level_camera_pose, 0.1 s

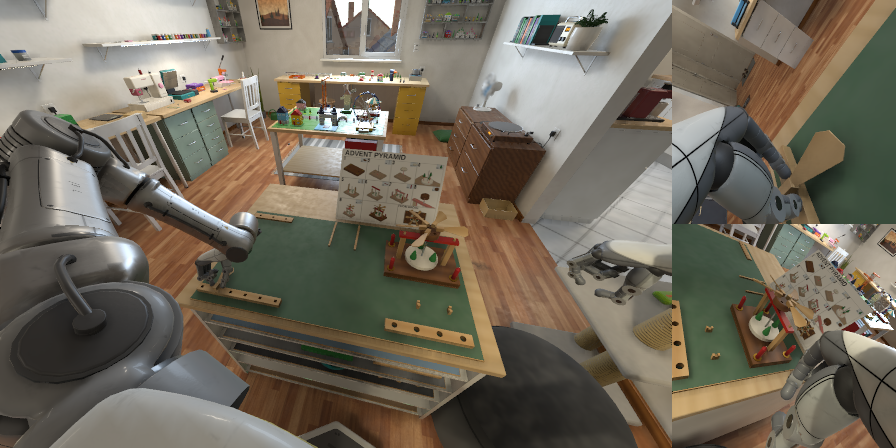R 523 406 261, 0 100 0, -51 0 86, 6, tips 17 35 123, 18 67 124, 7 47 80, -11 44 71. L -377 609 411, -9 92 -37, 98 2 -19, 9, tips 16 -33 134, 16 -69 136, 7 -47 80, -11 -43 71. Base. Camera 648, 0 66 75, 100 0 0
R631602315500600500449500586006t500500500i500500500m500500500r500500500 L406652353491592463598502481009t500500500i500500500m500500500r500500500 B500500500

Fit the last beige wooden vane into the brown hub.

Rt500501500i500499500 L406653353491592463598502481004t501496500i501506500r500500499
